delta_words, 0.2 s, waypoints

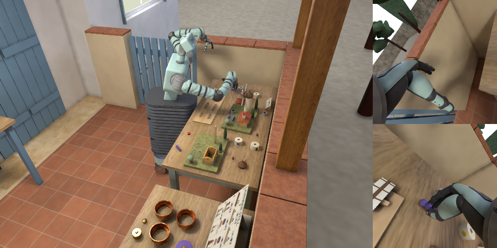R 379 1183 2048, 0 100 0, 60 0 80, 9, tips 13 29 104, 20 49 105, 5 51 105. L 172 930 2379, 0 100 0, -79 0 -62, 81, tips 13 10 103, 18 -89 104, 3 -90 105. Base. Camera 1231, -3 60 80, 100 4 0

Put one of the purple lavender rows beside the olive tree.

R left 1 up 11 near 5 tipaway 0 close 9t502511496i499495498m500495498 L right 0 tipaway 0 B500501500
